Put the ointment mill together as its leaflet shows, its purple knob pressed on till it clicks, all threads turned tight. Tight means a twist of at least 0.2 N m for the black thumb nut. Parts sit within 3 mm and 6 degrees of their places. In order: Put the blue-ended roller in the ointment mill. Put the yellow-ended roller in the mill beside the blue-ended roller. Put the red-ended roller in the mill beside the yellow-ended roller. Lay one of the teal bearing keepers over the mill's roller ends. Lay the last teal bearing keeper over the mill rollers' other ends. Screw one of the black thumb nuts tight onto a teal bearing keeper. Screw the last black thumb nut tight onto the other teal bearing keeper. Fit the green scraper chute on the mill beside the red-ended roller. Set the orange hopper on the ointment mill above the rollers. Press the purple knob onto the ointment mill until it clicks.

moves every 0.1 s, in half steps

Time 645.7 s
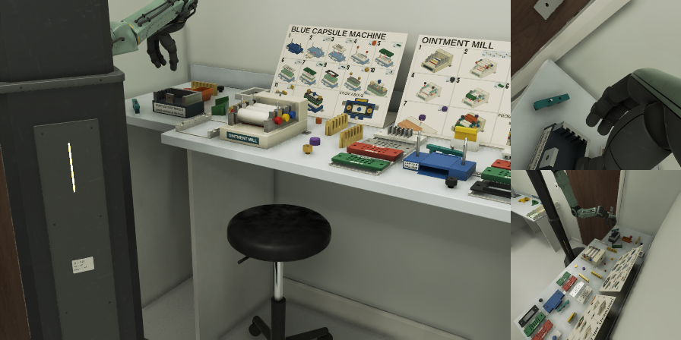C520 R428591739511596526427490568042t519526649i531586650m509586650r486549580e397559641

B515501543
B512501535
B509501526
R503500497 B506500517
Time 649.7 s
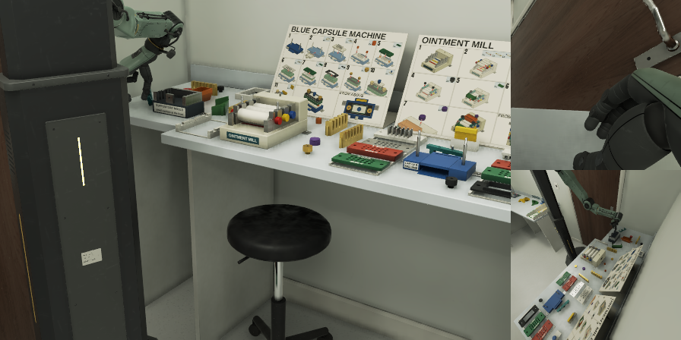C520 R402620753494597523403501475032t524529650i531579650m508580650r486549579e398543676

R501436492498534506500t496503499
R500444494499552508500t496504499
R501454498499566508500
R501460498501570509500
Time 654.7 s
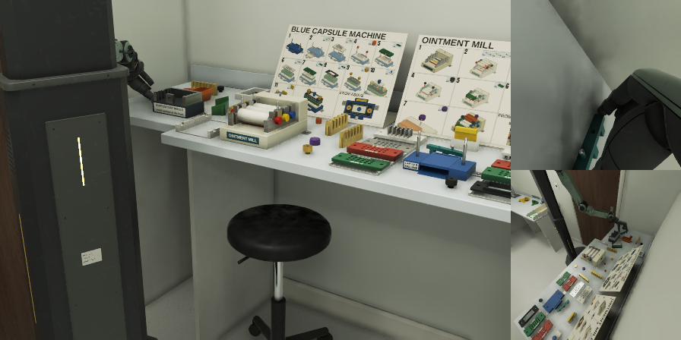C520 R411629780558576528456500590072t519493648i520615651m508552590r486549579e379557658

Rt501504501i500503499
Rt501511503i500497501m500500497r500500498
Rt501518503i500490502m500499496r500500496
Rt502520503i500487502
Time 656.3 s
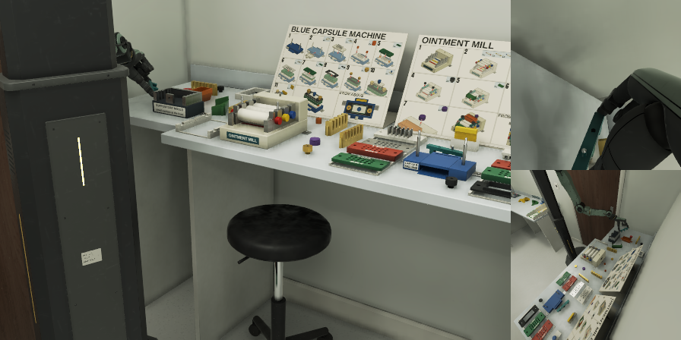C520 R410617779552580531478477595068t519497650i520615651m508554576r486551568e376560649

R492490488526526527500
R494492487523524528500
R495494485523524530500
R494492487522524532500
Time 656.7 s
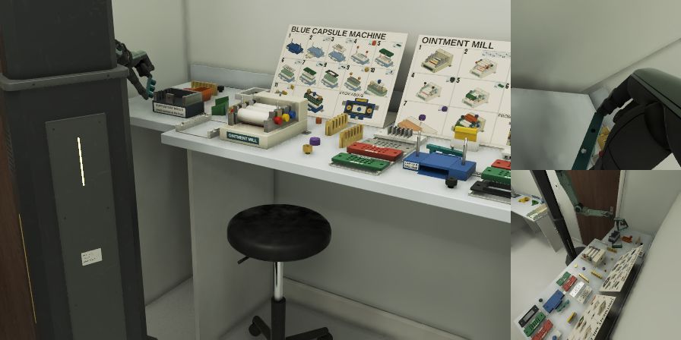C520 R408615776540583538503457590068t519497650i520614651m508554575r486552568e375562643

R492496486523524535500
R492496486522524538500
R491498484522526543500
R490498481522528549500
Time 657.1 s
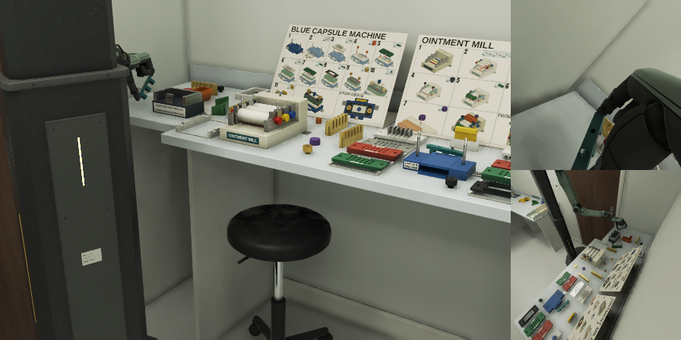C520 R406615774526586545529449581068t519497650i520614651m508554575r486552568e374563638

R489500479522528554500
R490500477523528558500
R490500477519526561500
R489504474516524564500
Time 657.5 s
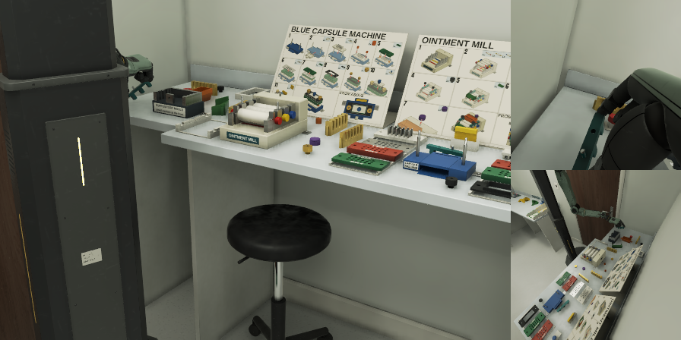C520 R402615770500583556565457563069t519497650i520615651m508554575r486552568e373564632

R487506473514522563500
R484510470511518560500
R482512474508514550500
R485520477505510536500
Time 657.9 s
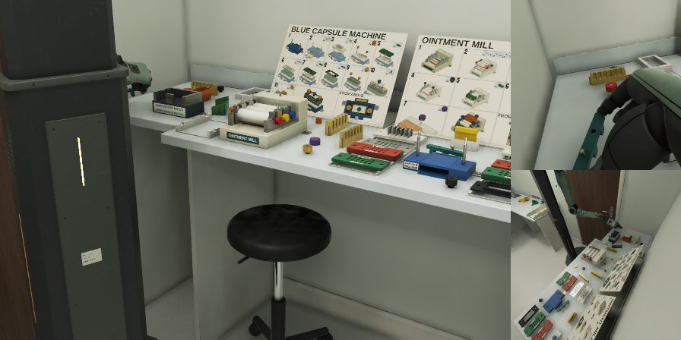C520 R397616763471569567588491547069t519497650i520615651m508554575r486552568e372565626

R491516486502504522500
R496508494t499516501
R498502499
R498502499500500500500
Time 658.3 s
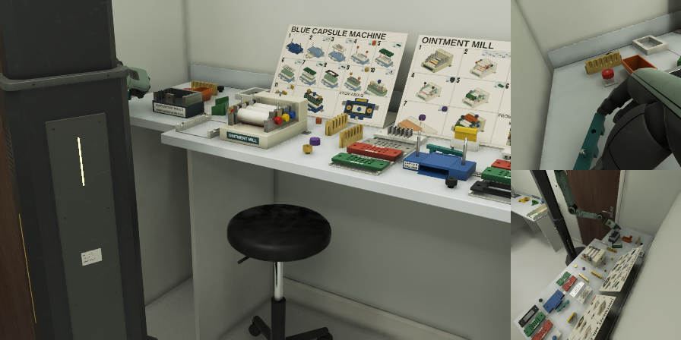C520 R396618762466565568589499545068t518497649i520614651m508554575r486552568e372565624

hold
hold
R500512500496500499500
R501526503494500500500
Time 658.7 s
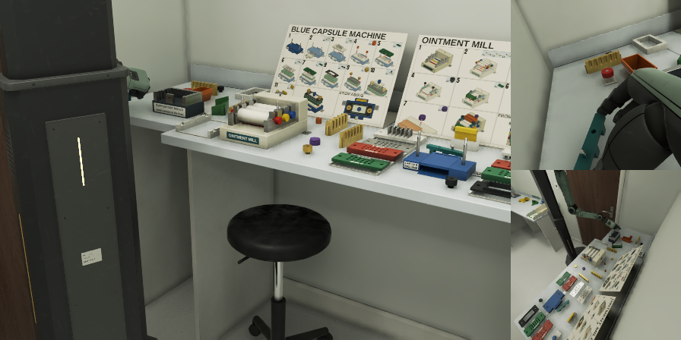C520 R396619761466565568589500545068t518497649i520614651m508554575r486552568e372565625

R501530503492500499500
R501528503492500499500t502516502
R500516500
hold
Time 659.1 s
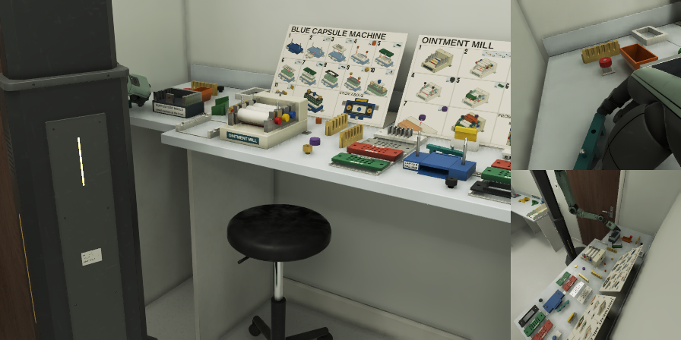C520 R396625762466568565589501545068t519497649i520614651m508554575r486552568e373565628

hold
R500500500
Rt500511502i500489502
Rt500504501i500496501
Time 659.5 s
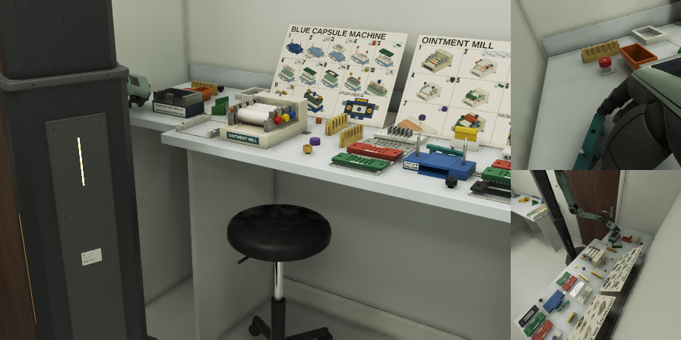C520 R396625762466569565589501545068t519497649i520615651m508554575r486552568e373565628

Rt500499500i500501500
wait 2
Rt500499500i500499500
Rt500497500i500502500
Rt500497500i500504499
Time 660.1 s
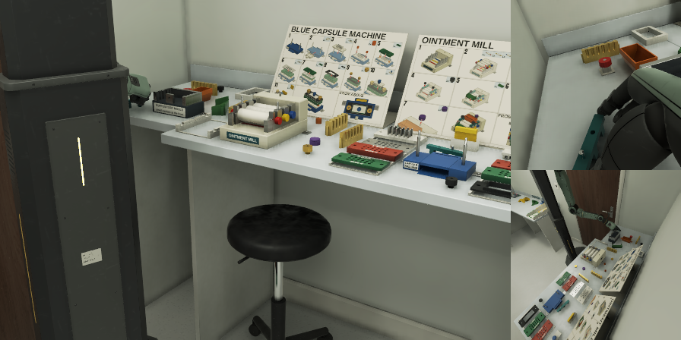C520 R396625762466569565589501545073t519493649i520616651m508554575r486552568e373565628

Rt500498500
Rt500498499i500503499m500499505r500498504
Ri500502499m500498508r500499506
Rt500498500i500503499m500498509r500499506
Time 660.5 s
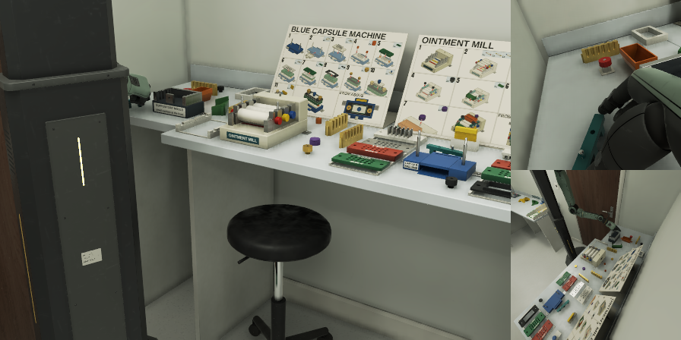C520 R396625762466569565589501545077t519489648i520618650m508552580r486550571e373565628

Rm500500508r500499506
Rm500501506r500499505
Ri500504499r500499504
hold
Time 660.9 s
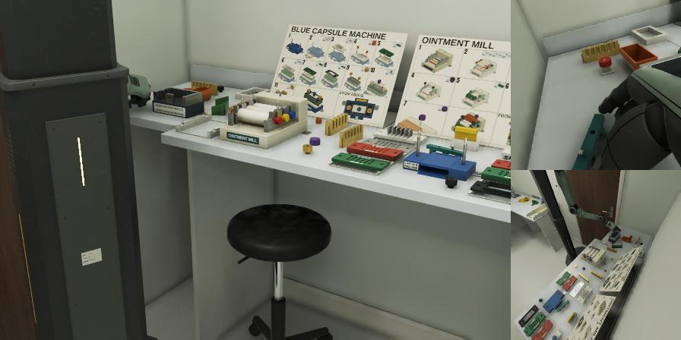C520 R396625762466569565589501545079t519489648i520621650m508552589r486549578e373565628

hold
R504490489r500500501
R511478478
R515470472
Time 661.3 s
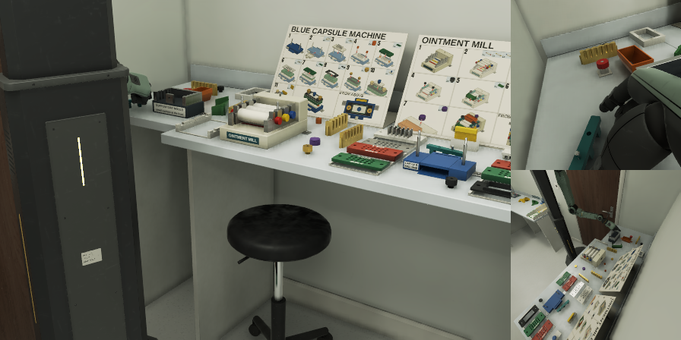C520 R397623759466569565589502545081t519489648i520623649m508553589r486549580e372565625

R516466470
R515470472
R511476476
R507486488
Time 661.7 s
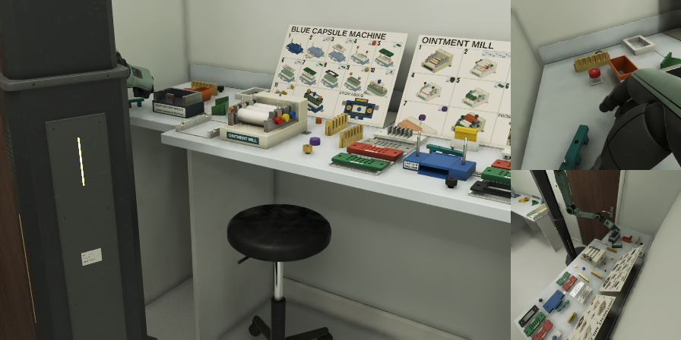C520 R400616753466569565589501545081t519489648i520624649m508553589r486549580e371565618

hold
hold
hold
R500478500
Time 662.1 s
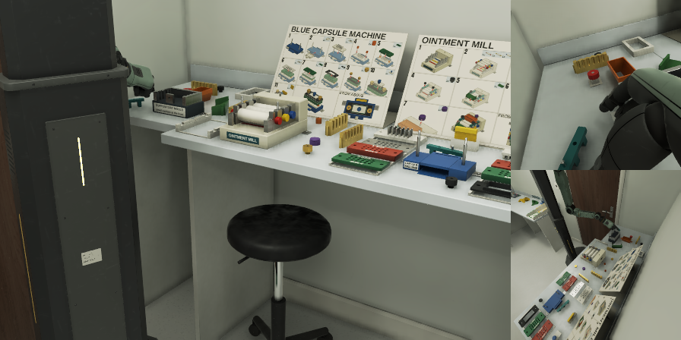C520 R400616753466569565589501545081t519489648i520624649m508553589r486549580e371565618

R500456500
R500448500
R500452500
R500470500
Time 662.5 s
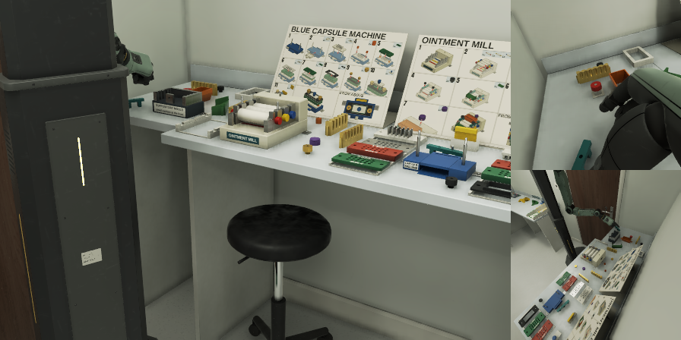C520 R400605753467569565589501545081t519489648i520624649m508553589r486549580e370565617

hold
hold
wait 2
Ri502501500m500500505
Rt500499500i505501500m498506527
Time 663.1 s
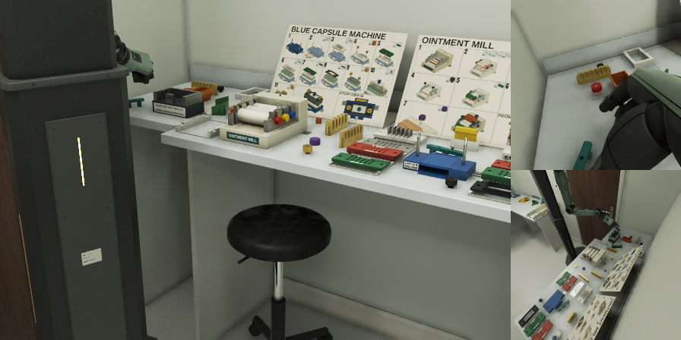C520 R400605753466569565589501545081t519489648i520624649m508552590r486549580e370565617

Ri508501500m498533551
Rt501499500i508501500m501563551
Ri503501500m502558530
Ri503501500m501540507
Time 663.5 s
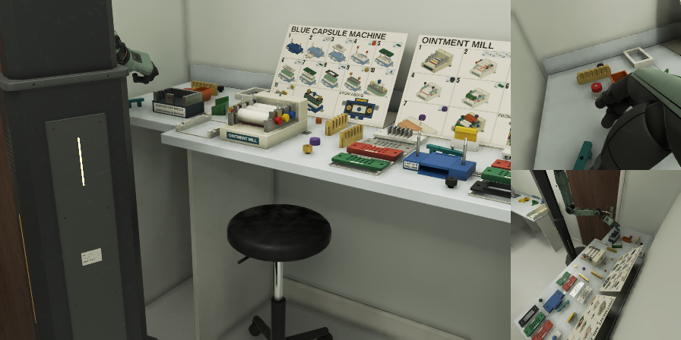C520 R400605753466569565589501545111t520487648i529625649m508608650r486549580e370565617

Rm500517500
hold
Rt500504501i500498501m500500499
R496498505498494493500t500508501i500493501m500495500
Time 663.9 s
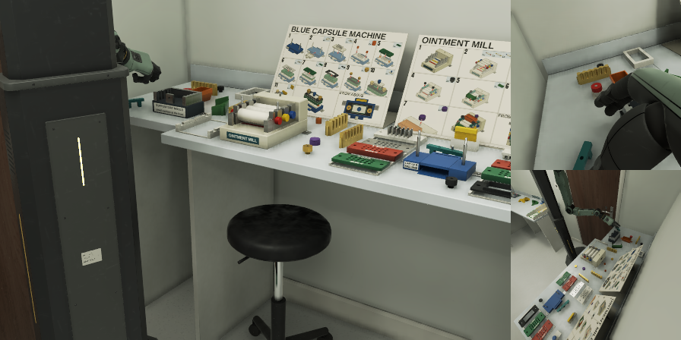C520 R400605753466569565589501545115t520488648i531626649m508624650r486549580e370565617

R494498510498486484500t499510501i500490501m500492500
R492498516496478473500t499510500i500490500m500490500
R489500517494470466500t500510500i500494498m500489500
R490500515492464465500t500510500i500494499m500489500
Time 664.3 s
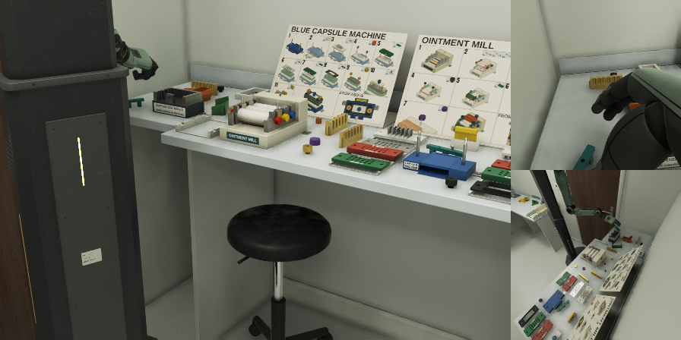C520 R399605756470577557580487559092t519502649i531612650m508613650r486549580e371565620

R492498514492462465500t500511500i500493500m500489500
R492498514491462467500t500511500i500490500m500490500
R493500512491462469500t500510500i500489500m500490500
R493500512489460468500t500509500i500489500m500489500
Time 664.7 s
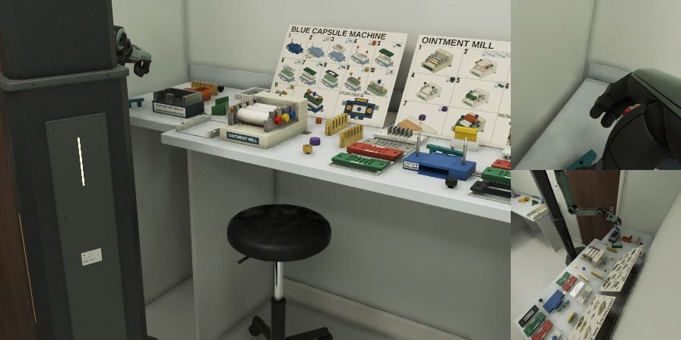C520 R397605758477587544555474580066t520515649i531601650m508599650r486549580e373565625

R493502512488456470500t500509500i500490500m500489500
R492502514486452471500t500508500i500490500m500489500
R492502516484448470500t500509500i500490500m500489500
R492504516481444471500t500509500i500489500m500495500
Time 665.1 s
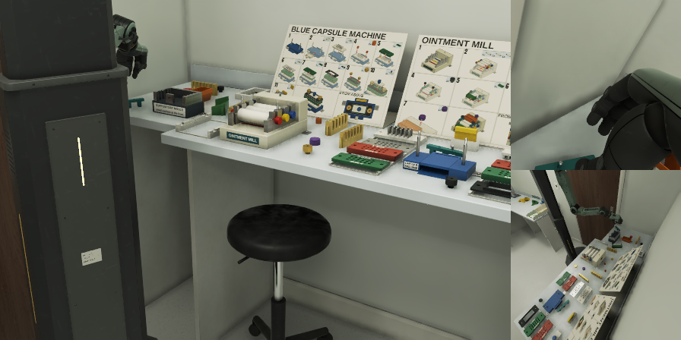C520 R396606760486595527516475596042t519525649i531587650m508584650r486549580e376564634

R492508516480442473500t500503500i500495500m500495500
R490510515479442477500t500504500i500496500
R491512513477446481500t500502499
R494516510482456486500t501509498i500495499m500496499r500500497
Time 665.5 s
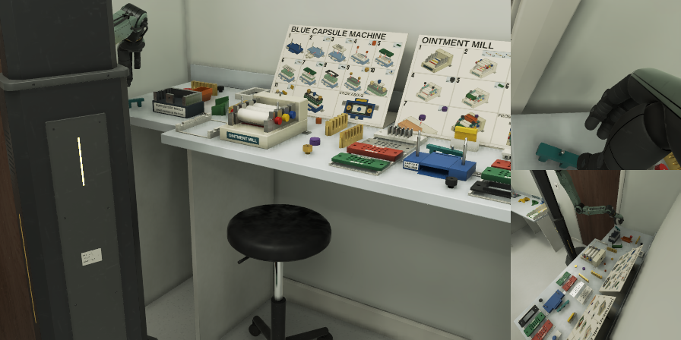C520 R394608763496600507471492595030t520531649i531580650m508580650r486549580e382559650

R497518507486468492500t500501500i500499500m500499500r501500500
R499514504491482496500m500501500r500500501
hold
hold
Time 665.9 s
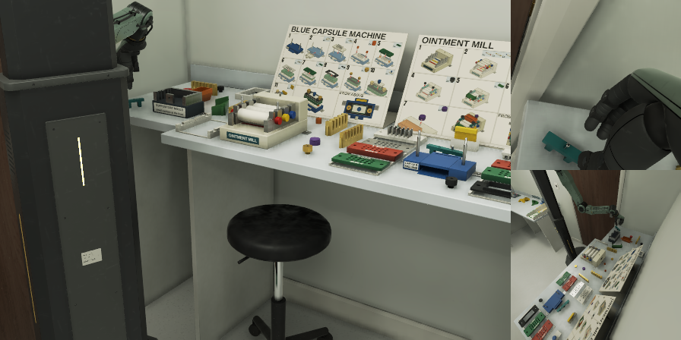C520 R394612764500600500456500590027t520533649i531579650m508579650r486549580e384556658

hold
R500502500
R500518500
R500534500501500498500
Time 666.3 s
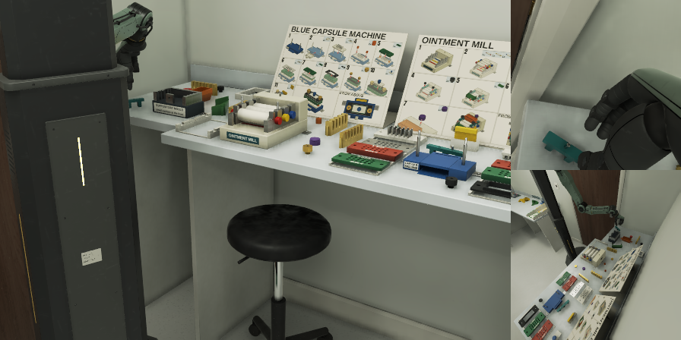C520 R394612764499600500457500590028t520533649i531579650m508580650r486549580e384556657

R501544498
R501546498
R500544500
R500536500
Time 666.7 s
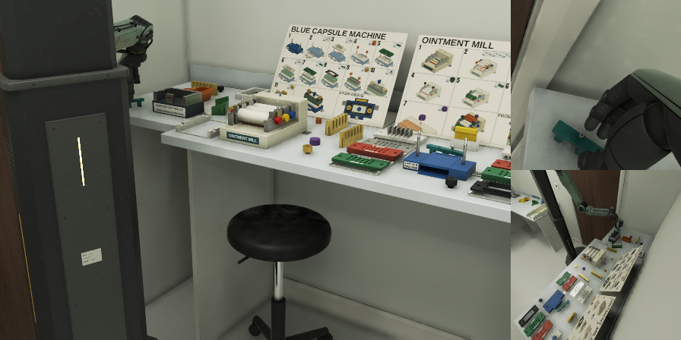C520 R394623764500600500456500590028t520533649i531579650m508580650r486549580e384556658

R500520500
hold
hold
hold
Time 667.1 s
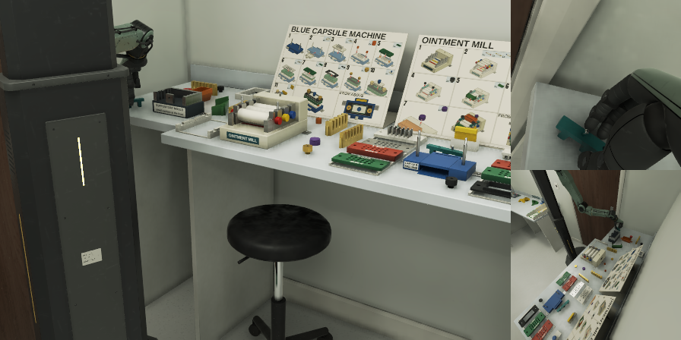C520 R394625764500600500456500590028t520533649i531579650m508580650r486549580e384556658

Rt500502500i500498500m500499500
Rt500505500i500494500m500495500
Rt500505500
Rt500505500i500494500m500495500
Rt500504500i500494500m500495500
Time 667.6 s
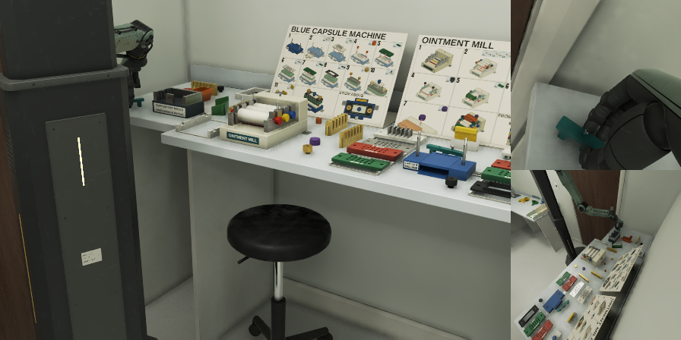C520 R394625764500600500456500590017t520538649i531573650m508575650r486549580e384556658

Rt500504500i500494500m500495500
Rt500499500i500499500m500495500
Rt500505499i500497499m500499500
Rt501512497i499494498m500497498r500500497
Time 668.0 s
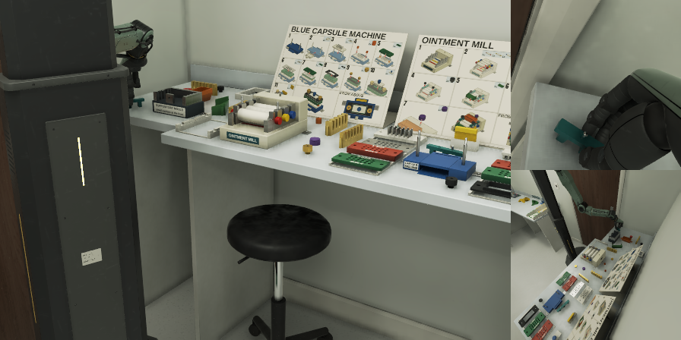C520 R394625764500600500456500590014t520538649i531570650m508571650r486549580e384556658

Rt502519494i498491497m500495497r500500496
Rt502519493m500493496
Rt502519494i498489496m499491496r500500497
Rr500500497
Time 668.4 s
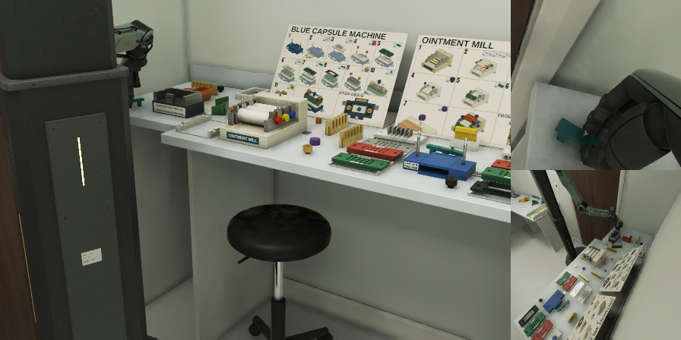C520 R394625764500600500456500590011t519541648i531570650m508571650r486549576e384556658

Rr500500497
Rr500501497
R500496500r500501497
R500474500
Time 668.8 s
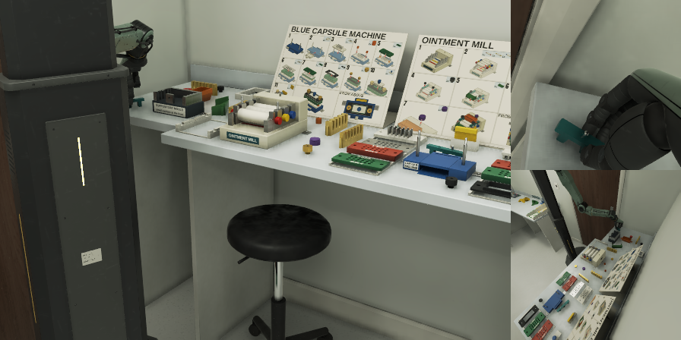C520 R394625764500600500456500590011t519540649i531569650m508571649r486550571e384556658

R501446498500502500500r500501497
R504422495504510500500
R509408488509518499500
R521408478516528498500m500492497r500501498
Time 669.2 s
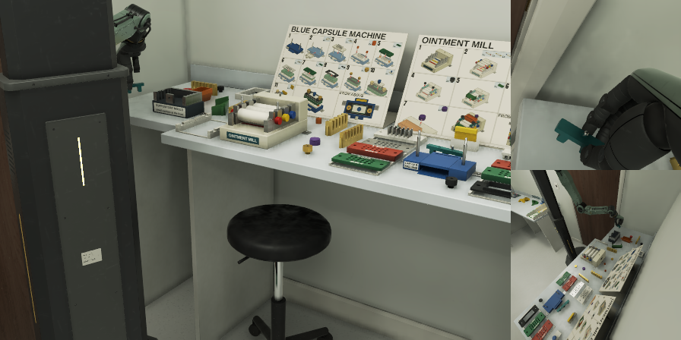C520 R395609763501600504463497593011t519540649i531569650m508571649r486551569e383558653

R534420466522534498500
R546430458526540499500
R567446444525552501500
R584462432525564503500
